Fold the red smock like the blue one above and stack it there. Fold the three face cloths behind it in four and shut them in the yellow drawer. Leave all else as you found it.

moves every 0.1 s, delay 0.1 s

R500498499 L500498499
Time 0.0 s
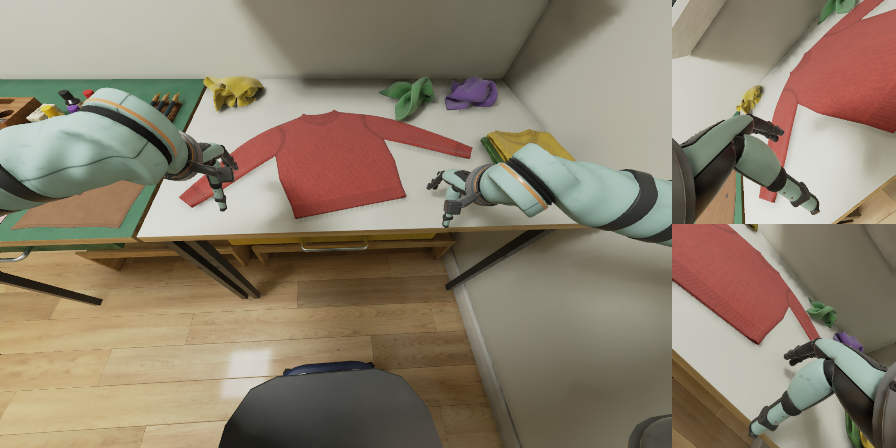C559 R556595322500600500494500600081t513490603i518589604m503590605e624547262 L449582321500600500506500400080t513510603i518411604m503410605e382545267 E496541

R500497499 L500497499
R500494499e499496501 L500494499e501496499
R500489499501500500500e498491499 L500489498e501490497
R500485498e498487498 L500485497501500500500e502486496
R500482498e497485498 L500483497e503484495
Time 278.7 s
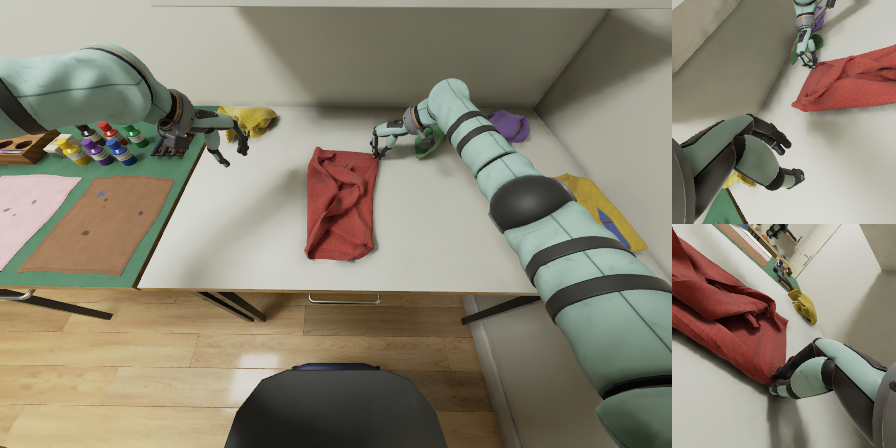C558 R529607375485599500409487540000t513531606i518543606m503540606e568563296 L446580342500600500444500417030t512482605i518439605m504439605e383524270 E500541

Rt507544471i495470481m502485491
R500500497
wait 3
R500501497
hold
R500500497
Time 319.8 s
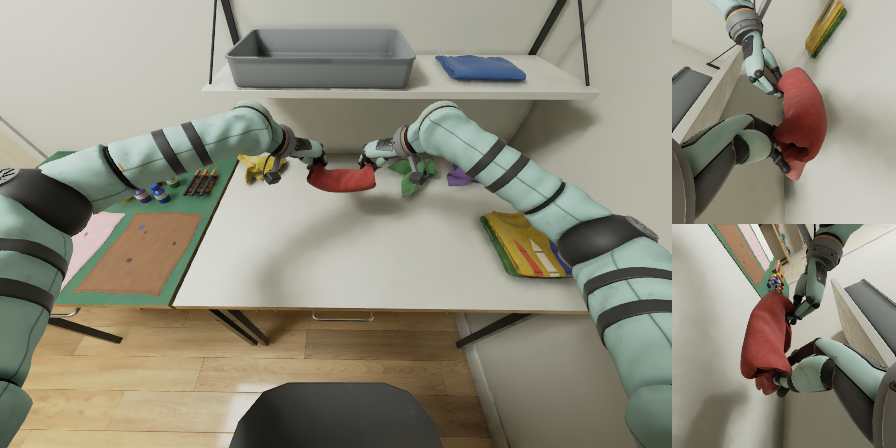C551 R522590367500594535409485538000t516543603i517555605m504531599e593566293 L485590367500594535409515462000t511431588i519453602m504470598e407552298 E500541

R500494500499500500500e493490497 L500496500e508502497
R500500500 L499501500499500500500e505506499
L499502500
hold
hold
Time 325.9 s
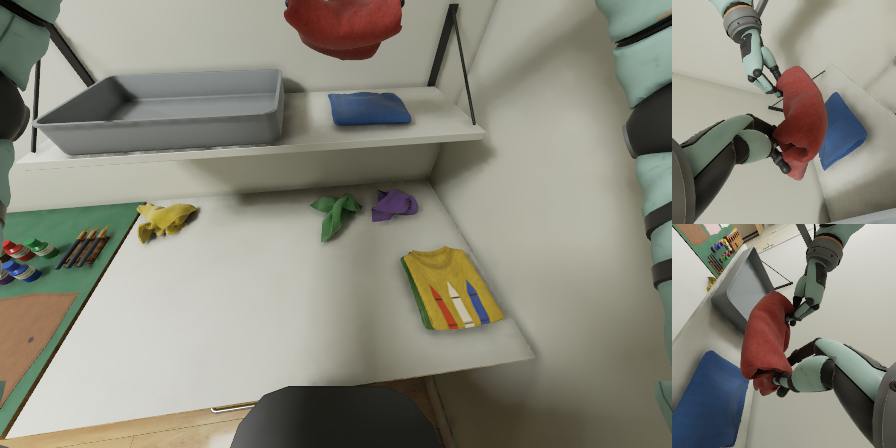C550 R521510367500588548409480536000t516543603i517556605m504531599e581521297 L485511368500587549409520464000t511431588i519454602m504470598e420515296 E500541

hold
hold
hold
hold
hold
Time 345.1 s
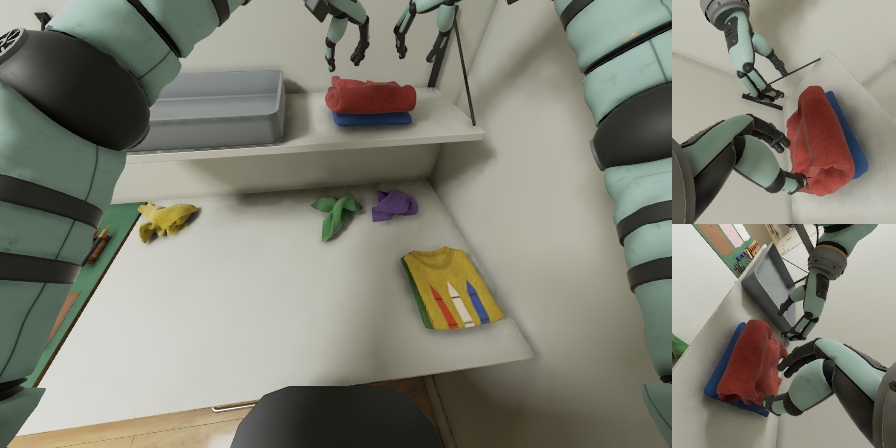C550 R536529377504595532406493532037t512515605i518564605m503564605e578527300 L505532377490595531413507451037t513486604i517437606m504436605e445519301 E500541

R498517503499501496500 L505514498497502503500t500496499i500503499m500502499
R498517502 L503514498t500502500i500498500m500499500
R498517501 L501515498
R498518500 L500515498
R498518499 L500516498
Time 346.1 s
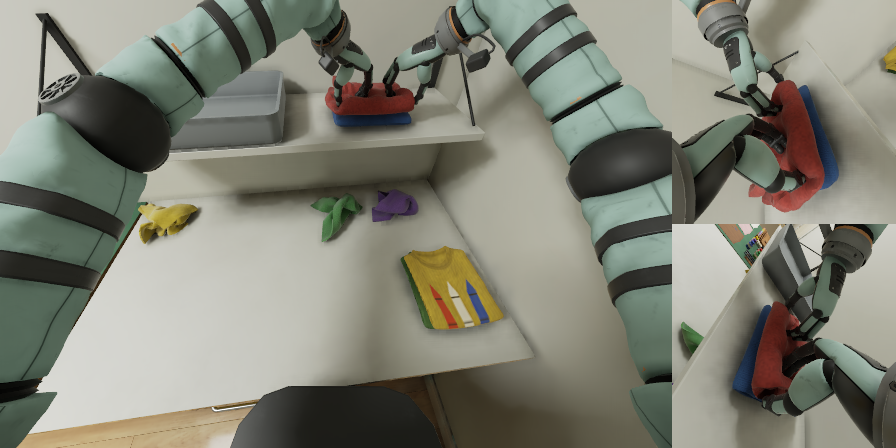C550 R536547379507595531406496533037t512515605i517564605m503564605e582538301 L507547377488595529412504452036t513485604i517436605m504436605e443527304 E500541

R499507501499500499500
R500506502i502500500 Lt500500501i503501501
Ri503500501
Li503502501
Ri503500501
hold
Ri503500501 Li503501501
hold
Ri503501501 Lt501500499
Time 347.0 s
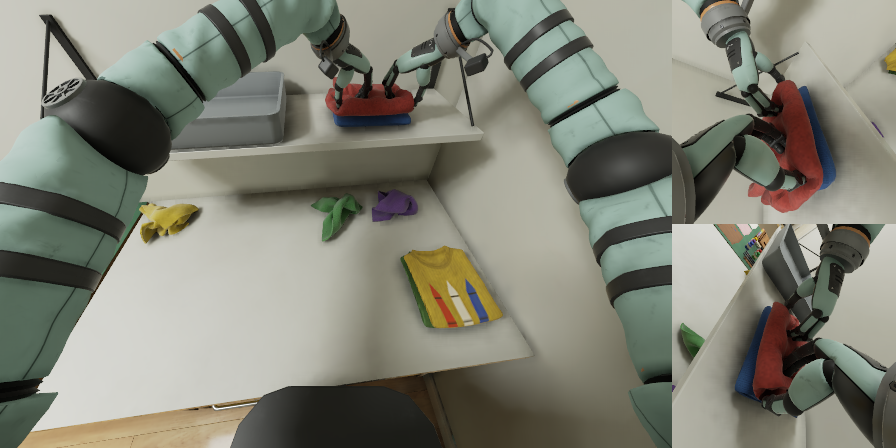C549 R536547380506595531406495533036t512515605i518563605m503564605e582539303 L507547377490595530413505452036t512485605i518437605m504436605e442528305 E500541

hold
R500505502 L500505502
R501499502 L499499502i502500500
R501493503i502502500 L499492502
R501486502 L499485502
R501480499i500501500 L497479499i500499500
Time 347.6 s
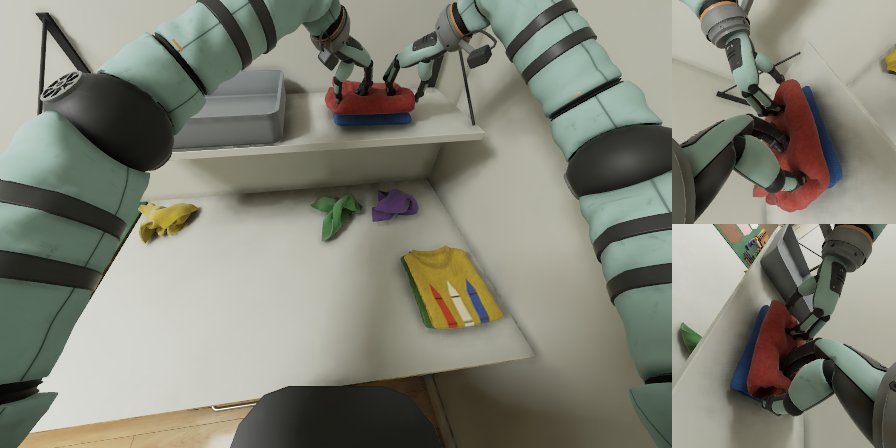C550 R536545380507595530406496533037t512515605i520564606m503564605e581537301 L507544377489595529412504452036t513486604i520438605m504436605e444526304 E500541

R500477496i499501500 L496476495t499500500i499499500
R500475494i498500500 L495476492i498499500
R500476493i498499500 L492477492
R500479493 L489479492
R500480492 L488481491
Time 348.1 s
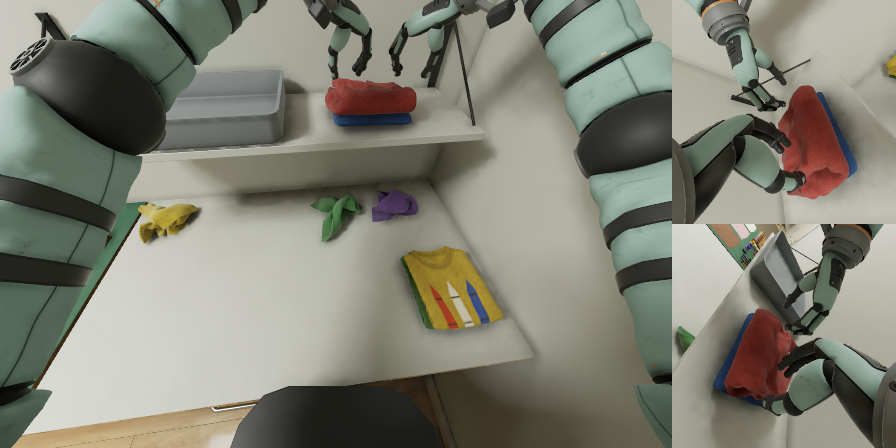C550 R537533378507595530406497533037t512515605i518564606m503564605e577529301 L504532376488595529412503452037t512485604i518436605m504436605e446520302 E500541

R500480491 L488482490e492489497
R500480490 L488482489
R500482490 L489483489
R500484491 L491485491
R500489493 L493489493
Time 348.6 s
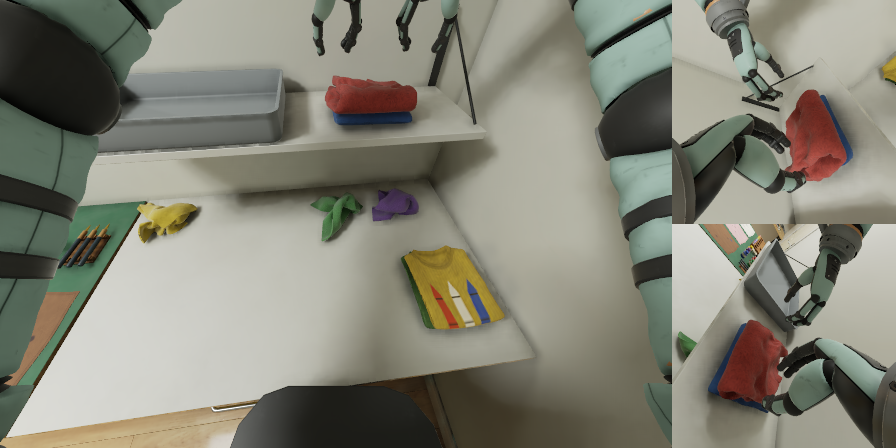C550 R537523374507595531406497533037t512515605i518564606m503564605e576523299 L498523371488595529412503452037t512485604i518436605m504436605e440514299 E500541

R500494496 L497494496
hold
hold
hold
B499502501
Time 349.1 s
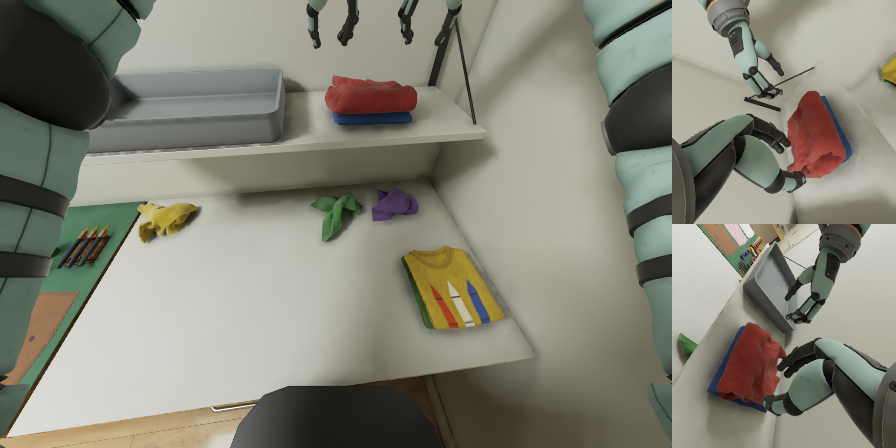C550 R537521373507595530406497533037t512515605i518564606m503564605e576521299 L497521370488595529412503452037t512485604i518436605m504436605e439513299 E500541

B493510506
B485522514
B477533521
B472541525
B469544527
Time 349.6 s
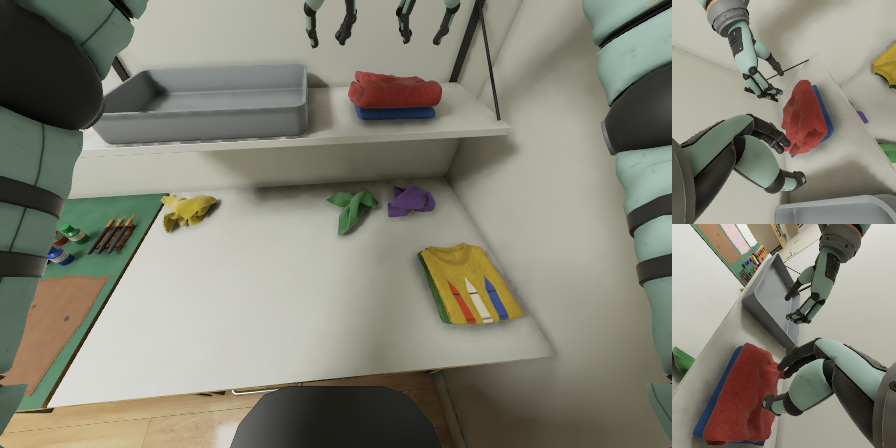C550 R536521372507595530406497533037t512515605i518564606m503564605e577521298 L496521369487595528412503452037t512485604i518436605m504436605e439512299 E500541

B469543527
B473538524
B480530519
B488518511
hold
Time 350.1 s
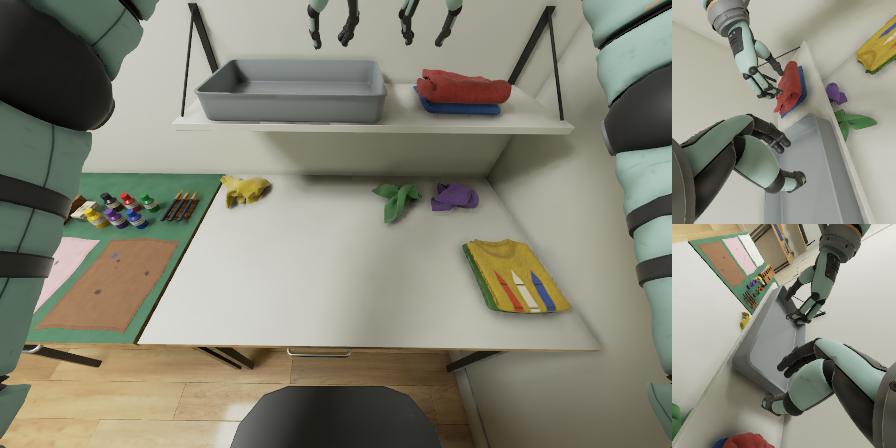C549 R538520373508595531406497533037t512515605i518564606m503564605e579521300 L498520370489595529412504452037t512485604i518436605m504436605e443513301 E500541

hold
hold
L499498497500500500500
hold
hold
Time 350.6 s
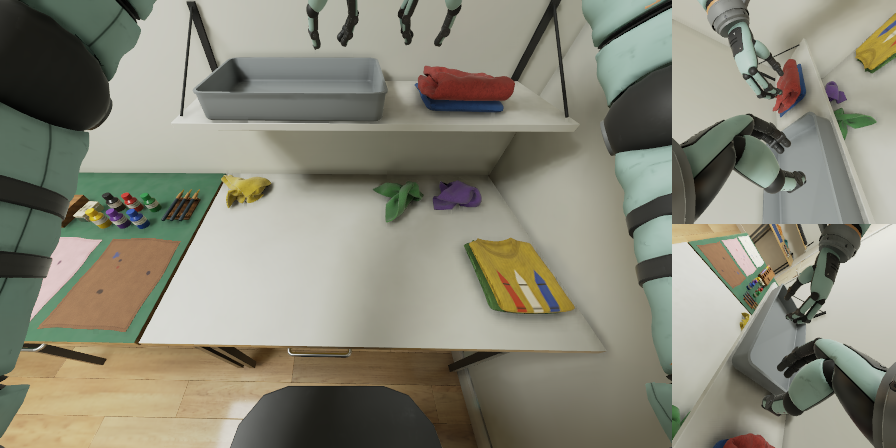C550 R537521373507595530406497533037t512515605i518564606m503564605e575521298 L497521370488595528412503452037t512485604i518436605m504436605e438513298 E500541

hold
hold
hold
hold
R501500491499502501500 L493500490499498499500
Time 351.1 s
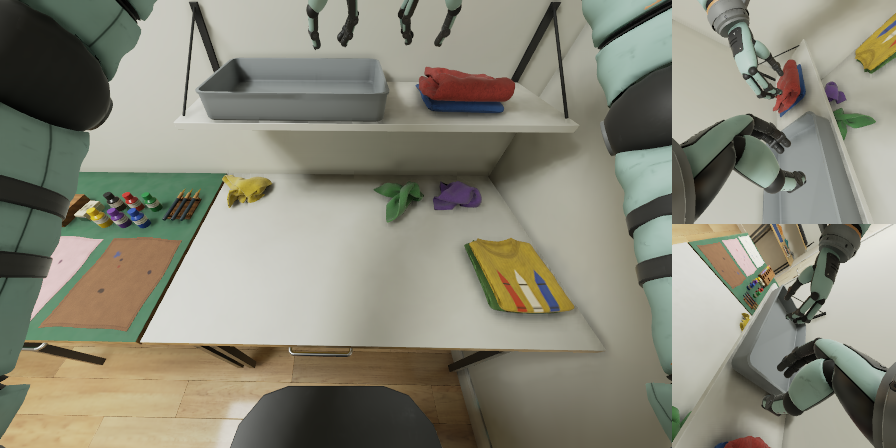C550 R537521373507595530406497533037t512515605i518564606m503564605e576521299 L497521370488595528412503452037t512485604i518436605m504436605e439513299 E500541

R503502482498505502500 L487502482498497497500
R504503478497508504500 L483504477497495495500
R506504476496511505500 L481506475496493494500
R507506474495511505500 L480507473495493493500
R508507473495511505500 L479508472494493493500
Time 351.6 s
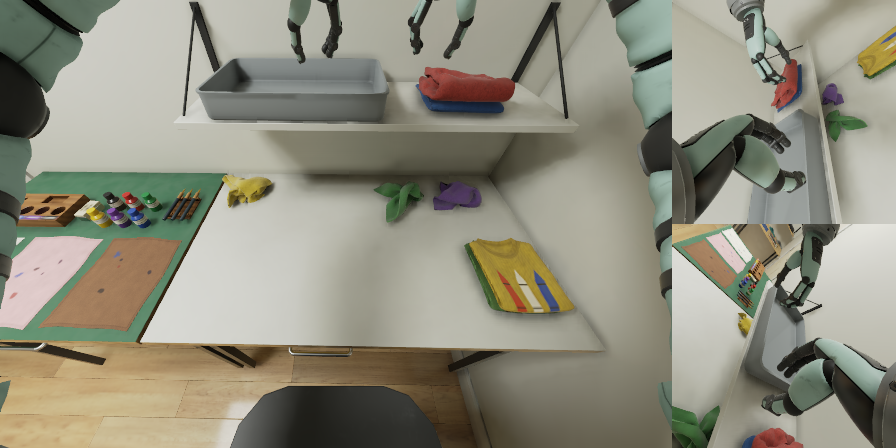C550 R540523363506597525412493546037t512515605i518564606m503564605e588526296 L490524360493597523417507444037t512485604i518436605m504436605e424515297 E500541

R508507473495511506500 L479510474494493494500
R508508474494511506500 L480513477494493495500
R508512477494512505500 L482519482494493496500
R508517481495512503500 L484524487495493498500
R509522486495512502500 L485528491495493499500
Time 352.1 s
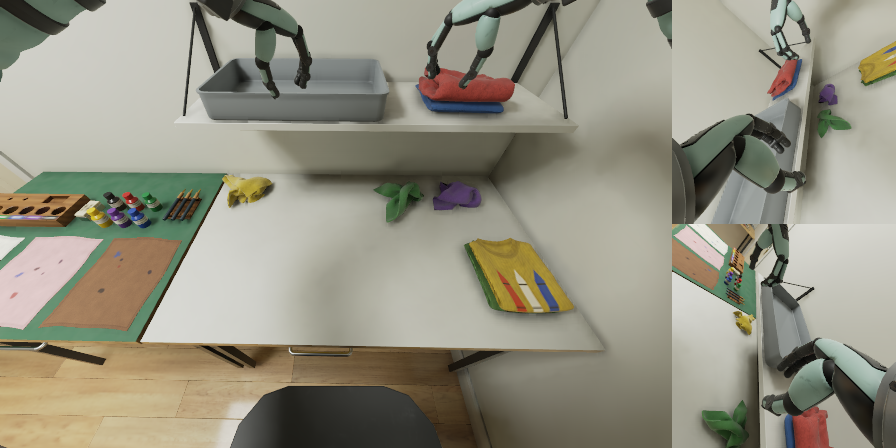C550 R544530350501599516425490566037t512515605i518564606m503564605e603530288 L480533348500599514427509433037t512485604i518436605m504436605e405518292 E500541

R509527489495512502500 L486530493495493500500
R509530492495512501500 L486530494496494500500
R510531493495512501500 L486530493496494499500
R509532493496512501500 L485531493495493499500
R509532493496512501500 L486531494495493500500
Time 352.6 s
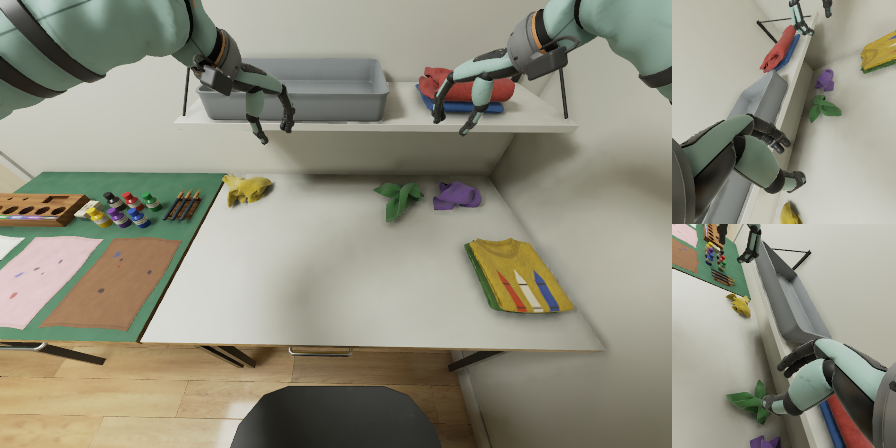C550 R550548344501600506445495583037t512515605i518564606m503564605e614536279 L471552344500600505437504422037t512485604i518436605m504436605e394526287 E500541

R510532495496513501500 L486531495496494500500
R510533497496513501500 L486531497497494500500
R511533500497512500500 L487531498498495500500
R512534504498512500500 L488531499499496500500
R512535507499512500500 L488531501500497500500
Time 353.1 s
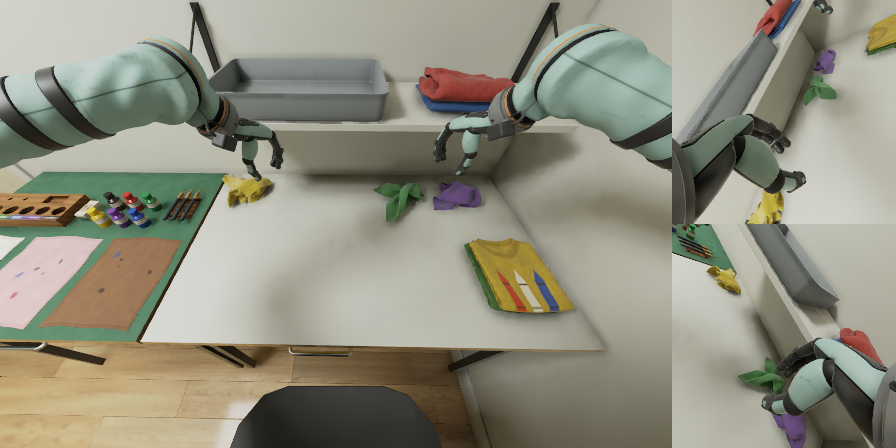C550 R556568344500600500467500594037t512515605i518564606m503564605e618541274 L464570343500600500446500416037t512485604i518436605m504436605e388533284 E500541

R513535509500511500500 L488531502500497500500e494513497
R513534509500511500500 L488530502500496500500e495510497
R512532509500512500500 L489527501500497500500e496512498
R510527508501510500500 L490524501500498500500
R508521506501506499500 L492519501501498500500
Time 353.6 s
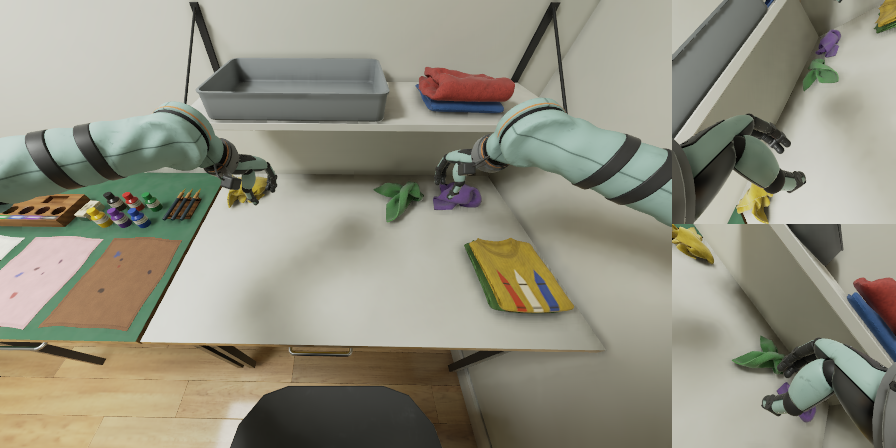C550 R562585349499600500486500599037t512515605i518564606m503564605e619548274 L458586344500600500450500413037t512485604i518436605m504436605e385538282 E500541

R504512503500503499500 L496510500
L499502499
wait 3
R500498499
hold
R500498500
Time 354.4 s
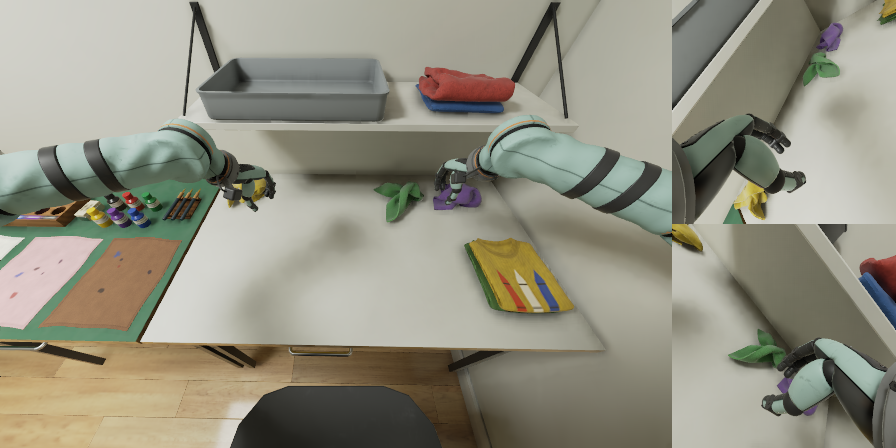C550 R564590351500600500490500600037t512515605i518564606m503564605e619550274 L456590345500600500452500413037t512485604i518436605m504436605e384541281 E500541

hold
hold
hold
R500501499 L500501499
R500508499e500512503 L500508499499500500500e500514504
R500516499e501521505 L500517500e499526506
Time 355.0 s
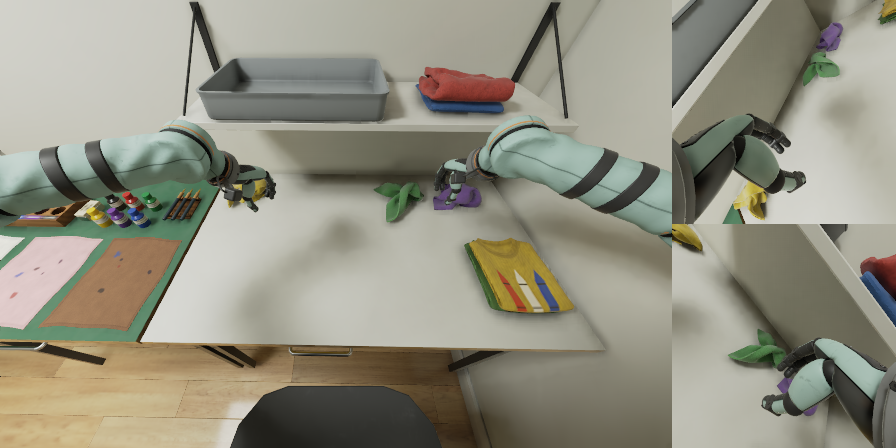C550 R564590351500600500490500600037t512515605i518564606m503564605e619550274 L456590345500600500452500413037t512485604i518436605m504436605e384541281 E500541

R500523501e502526506 L500523501e498532507
R499526501e502527506 L499526501e497533506
R499527499499500500500e502527505 L500527499500500500500e497533506
R500520498e502522505 L500520498e498526506
R500516498e503520504 L500516497e498523506
